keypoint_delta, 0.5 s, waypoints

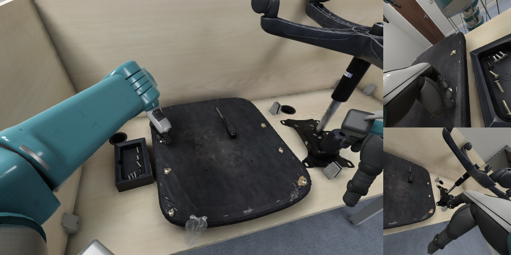R 253 252 174, 0 100 0, 51 0 86, 96, tips 15 -12 123, 21 106 124, 4 106 125. L -109 531 485, 0 100 1, -74 0 67, 1, tips 19 -34 106, 19 -56 107, 6 -44 66. Camera 597, 0 69 73, 100 0 0

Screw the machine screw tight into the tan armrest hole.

R500500500501500501501501501 L500503498502500507495500491t499496498i500502499m500500501
